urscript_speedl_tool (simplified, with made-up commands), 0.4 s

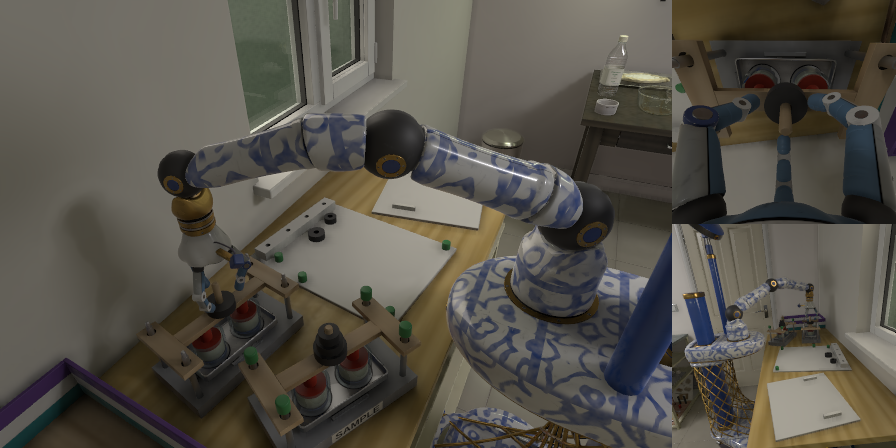R -253 573 608, 1 100 0, -93 1 -36, 62, tips 0 -39 146, 34 19 146, -34 19 146. Base. Camera 744, -3 58 82, 100 5 0

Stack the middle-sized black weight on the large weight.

speedl(in_tool([-0.058, -0.113, -0.094, -0.01, 0.00, 0.31]), a=5)
rq_move(141)
set_thumb([0.000, 0.000, 0.000])
set_index([0.000, 0.000, 0.000])
set_middle([0.000, 0.000, 0.000])
set_base([0.000, 0.000, 0.000])
